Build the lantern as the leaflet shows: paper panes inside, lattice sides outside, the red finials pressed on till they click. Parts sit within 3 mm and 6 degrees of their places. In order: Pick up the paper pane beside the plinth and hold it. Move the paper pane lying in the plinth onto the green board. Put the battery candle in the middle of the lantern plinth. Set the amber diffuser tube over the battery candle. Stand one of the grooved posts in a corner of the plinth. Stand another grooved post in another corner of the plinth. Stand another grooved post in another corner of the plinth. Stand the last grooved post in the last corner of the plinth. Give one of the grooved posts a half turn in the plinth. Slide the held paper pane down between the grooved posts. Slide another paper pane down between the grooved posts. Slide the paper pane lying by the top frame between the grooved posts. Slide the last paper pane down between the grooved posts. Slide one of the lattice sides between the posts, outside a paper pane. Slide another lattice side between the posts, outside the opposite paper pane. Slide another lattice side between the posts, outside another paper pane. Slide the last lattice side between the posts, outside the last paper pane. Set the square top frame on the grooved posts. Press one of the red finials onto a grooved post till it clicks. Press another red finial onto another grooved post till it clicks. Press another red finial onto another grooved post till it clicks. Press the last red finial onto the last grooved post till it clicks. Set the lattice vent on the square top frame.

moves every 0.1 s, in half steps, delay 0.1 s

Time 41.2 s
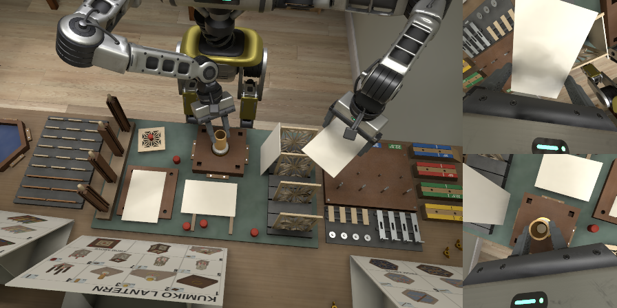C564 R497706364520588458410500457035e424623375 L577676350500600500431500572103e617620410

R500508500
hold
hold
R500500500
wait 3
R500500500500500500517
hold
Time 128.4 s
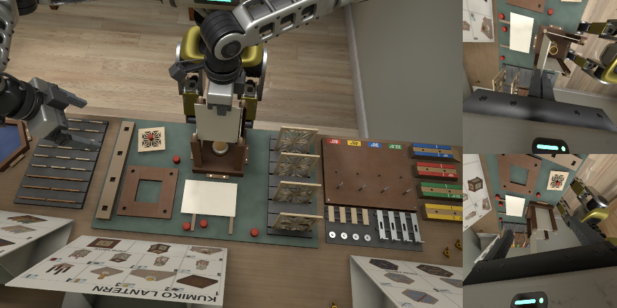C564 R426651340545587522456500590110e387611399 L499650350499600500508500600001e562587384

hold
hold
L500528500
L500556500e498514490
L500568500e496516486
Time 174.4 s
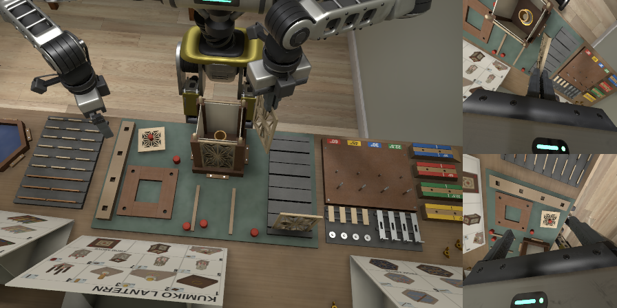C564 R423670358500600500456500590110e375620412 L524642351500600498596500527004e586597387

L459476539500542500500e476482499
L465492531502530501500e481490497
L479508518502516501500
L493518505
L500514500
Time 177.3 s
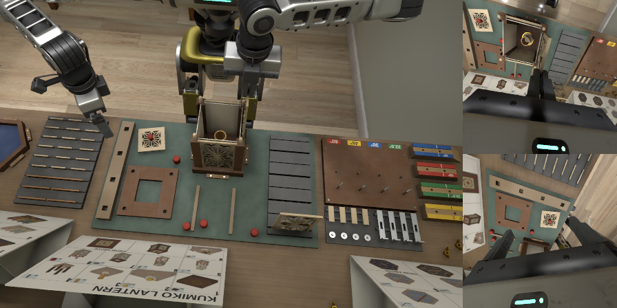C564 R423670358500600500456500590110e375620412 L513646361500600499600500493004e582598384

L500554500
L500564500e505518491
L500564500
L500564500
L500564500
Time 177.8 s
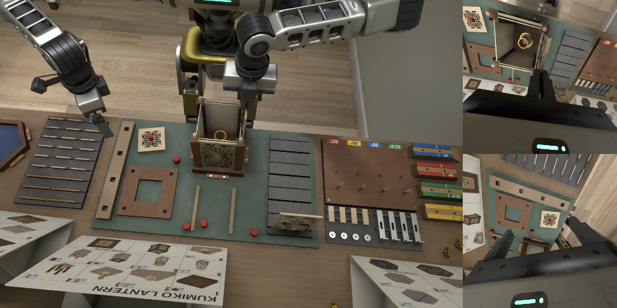C564 R423670358500600500456500590110e375620412 L513661361500600499600500493004e583602381

L500562500
L500562500
L500560500e498520490
L500554500e496516491
L500538500
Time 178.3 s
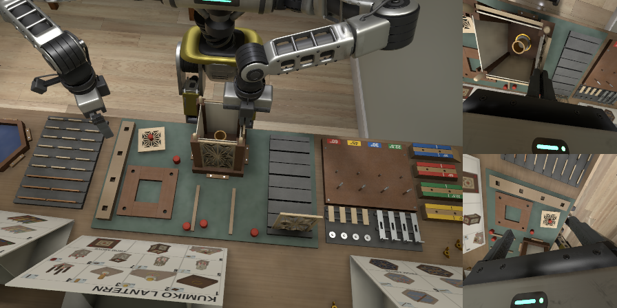C564 R423670358500600500456500590110e375620412 L513678361500600499600500493004e583609378

L500524500
L500510500
hold
hold
L500500500500500500512
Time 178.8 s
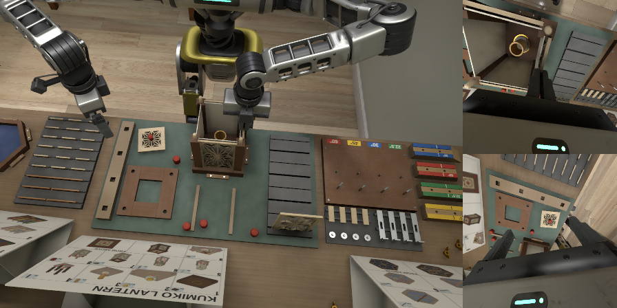C564 R423670358500600500456500590110e375620412 L513682361500600499600500493004e582611377

hold
hold
hold
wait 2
L505470496500496500500
L510442485500486500508
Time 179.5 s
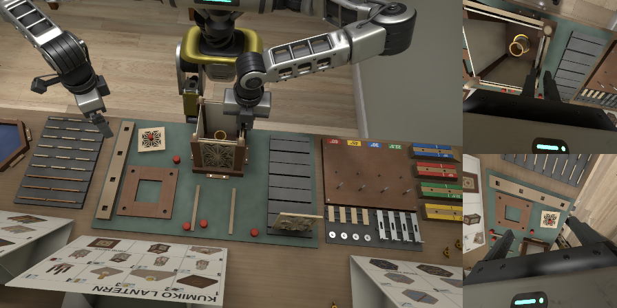C564 R423670358500600500456500590110e375620412 L513682361500600499600500493016e582612377

L527448458500460500500
L545472431500436500500
L556488416502428501500e515498510
L558496411502428501500e509500505
L557502410500430500500
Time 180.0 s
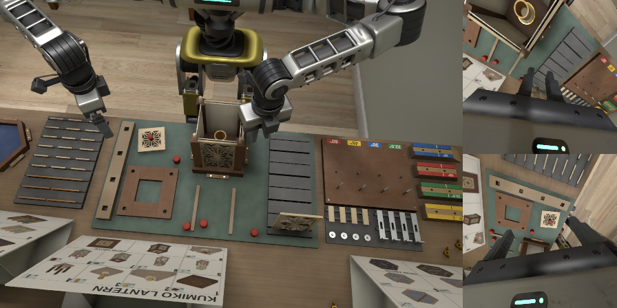C564 R423670358500600500456500590110e375620412 L524672345500600500591501540024e586609380

L559510409498432499500
L559514409500434500500
L558516411500436500500
L556520412500436500500
L555524414498438499500
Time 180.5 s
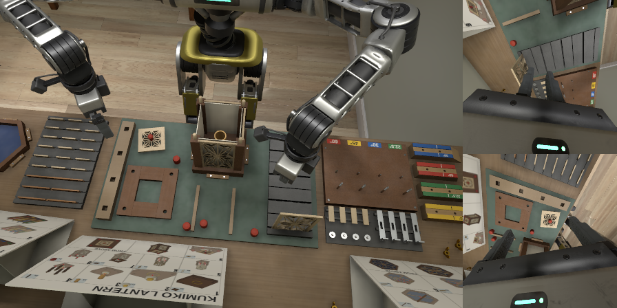C564 R423670358500600500456500590110e375619412 L540675320499600500549500587024e585613378

L550526422498444499500
L542530434498452499500
L529534450500468500500
L518534466500486500500
L508520484498496499500
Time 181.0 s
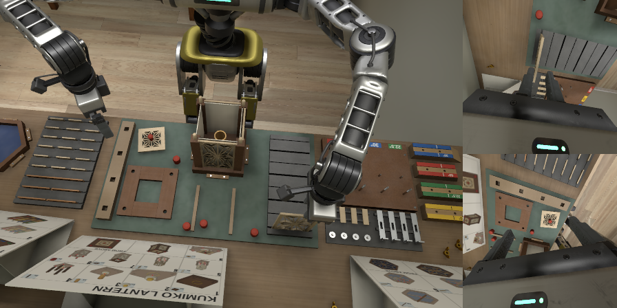C564 R423670358500600500456500590110e375619412 L551683303499600501509499600024e576621371

hold
L500500500
hold
L498504499
L499516502501500498500
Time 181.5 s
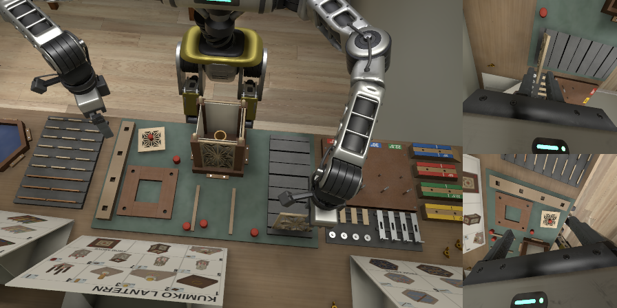C564 R423670358500600500456500590110e375619412 L552684302500600500508500600024e575622370

L499528502
L499532502
L500528500
L500518500
hold
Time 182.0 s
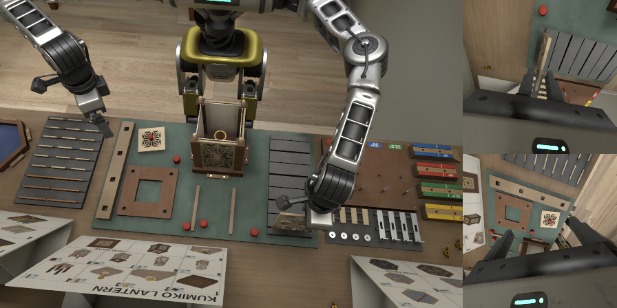C564 R423670358500600500456500590110e375619412 L552691302501600500508500600024e574625370

hold
L500498500500500500476
hold
hold
hold
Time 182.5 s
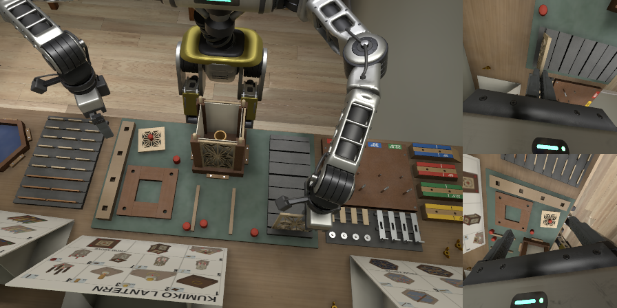C564 R423670358500600500456500590110e375619412 L552691302501600500508500600004e574626369

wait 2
L500476500
L498450499e495470504
L490434497
L480430494500506500500
L461424497500518500500
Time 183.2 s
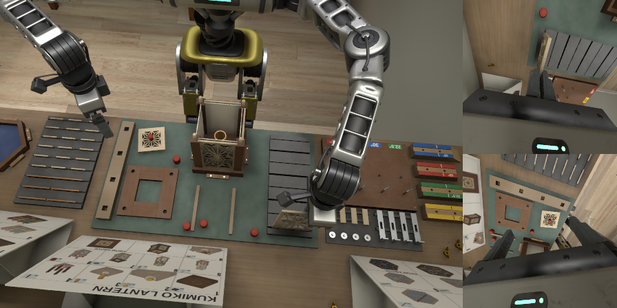C564 R423670358500600500456500590110e375619412 L551682302501600500508500600004e573621370

L443420506501532498500
L431422520501540498500
L424430532500544500500
L424438541499546502500
L423444547500546500500
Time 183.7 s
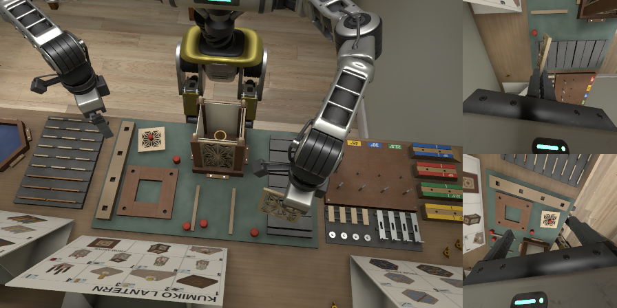C564 R423670358500600500456500590110e375619412 L535662305501600500537500593004e565612370

L422448554502546501500
L420452557502546501500
L421454560502546501500e477466513
L424458562502546501500
L422462565500548500500
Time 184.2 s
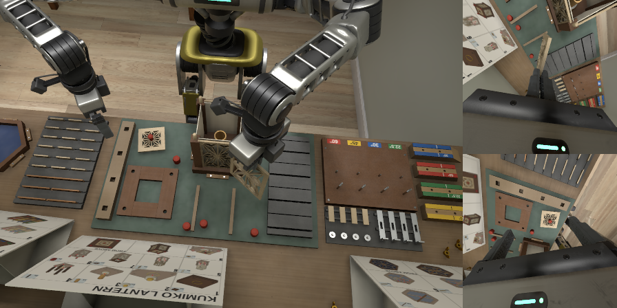C564 R423670358500600500456500590110e375619412 L514648319501600500573500569004e561603373

L423464568500548500500
L426466572502546501500
L428472573502546501500
L430476576502548501500
L433478580502548501500
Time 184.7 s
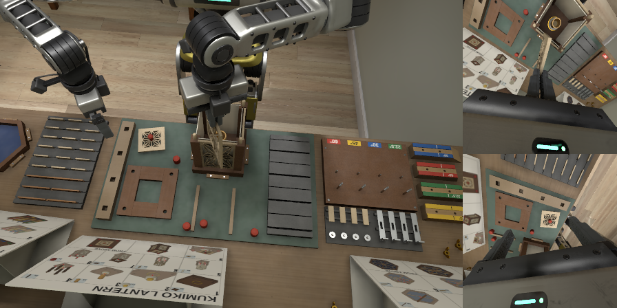C564 R423670358500600500456500590110e375619412 L494638338500600500595500530004e554597376

L442486580500544500500e475482514
L455494576500538500500e482482513
L475502564502524501500
L492510550502512501500
L502518530
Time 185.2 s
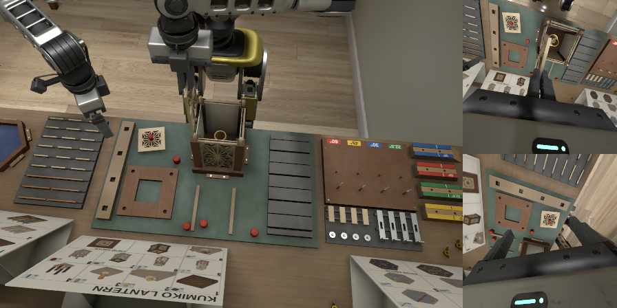C564 R423670358500600500456500590110e375619412 L480635359500600500600500494004e548592379

L504518514
L503512504
L500504500
hold
hold
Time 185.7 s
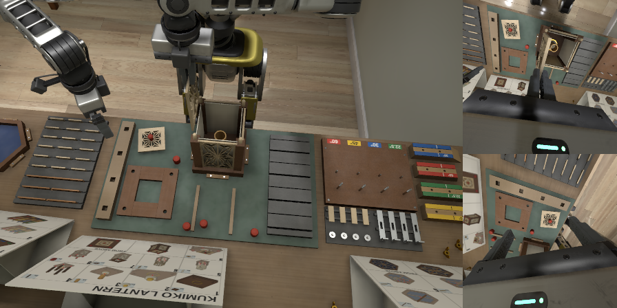C564 R423670358500600500456500590110e375619412 L480639363500600500600500492004e550593378

hold
L504508497500498500500
L506516494500496500500
L502518496
L496514503500502500500
hold
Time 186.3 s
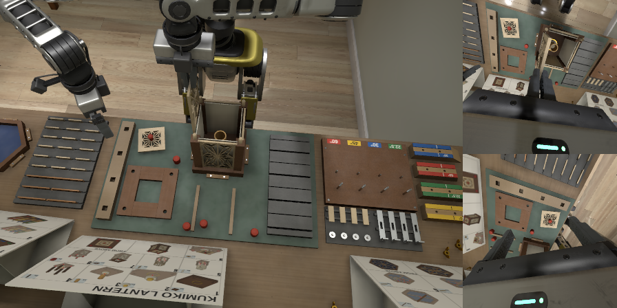C564 R423670358500600500456500590110e375619412 L481641362500600500600500494004e551594377

L499502502
hold
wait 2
L497500501500498500500
L496502500500496500500
L498504499
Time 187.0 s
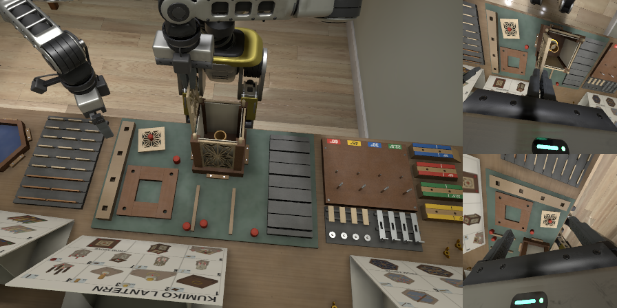C564 R423670358500600500456500590110e375619412 L480642363500600500600500493004e550594377

L503504499500502500500
hold
hold
hold
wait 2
L500502500
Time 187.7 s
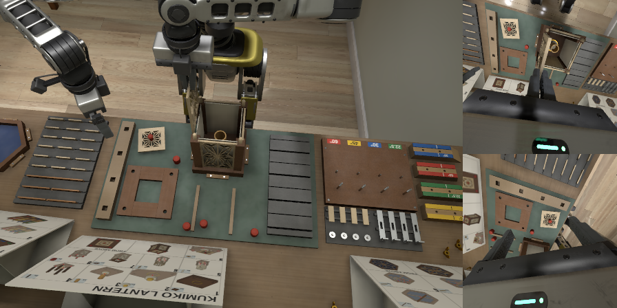C564 R423670358500600500456500590110e375619412 L480643363500600500600500493004e550595377

L500506500
L500510500
L500512500
L500512500
L500510500
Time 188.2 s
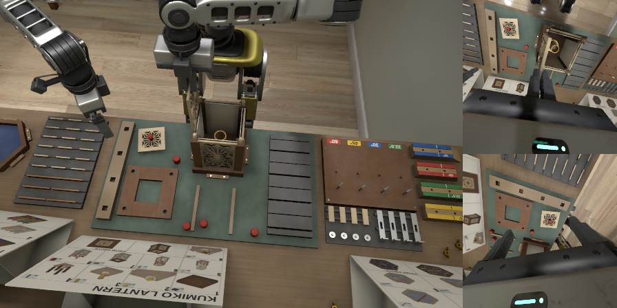C564 R423670358500600500456500590110e375619412 L480645363500600500600500493004e551595377

L500508500
hold
hold
hold
L500526500
L500552500e503516490
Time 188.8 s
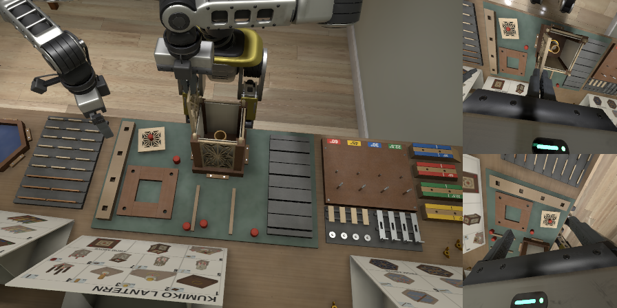C564 R423670358500600500456500590110e375619412 L480647363500600500600500493004e551596376

L500564500e503518490
L500564500
L500564500
L500562500
L500562500
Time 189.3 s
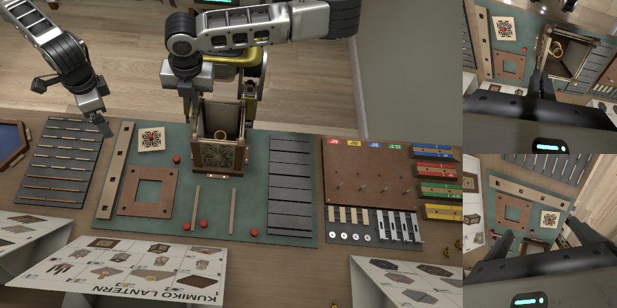C564 R423670358500600500456500590110e375620412 L480663363500600500600500493004e551602373

L500562500
L500558500
L500552500
L500540500e496512495
L500524500
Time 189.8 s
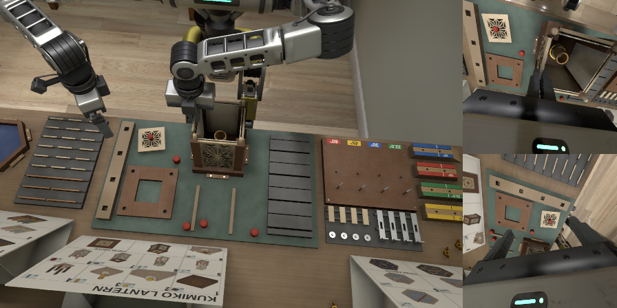C564 R423670358500600500456500590110e375620412 L480679363500600500600500493004e550609370

L500510500
hold
hold
hold
L500500500500500500512
